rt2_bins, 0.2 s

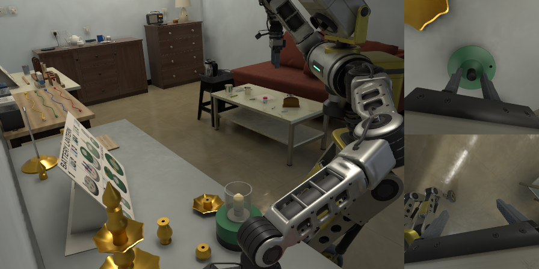R 160 -554 275, 0 0 -100, 0 -100 0, 110. L 362 645 41, 0 0 -100, -28 -96 0, 42. Base. Camera 411 1043 614, 7 -91 -41, -100 -6 -6

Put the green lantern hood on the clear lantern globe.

0 128 128 128 128 128 128 0 128 128 125 128 128 128 157 128 128 128
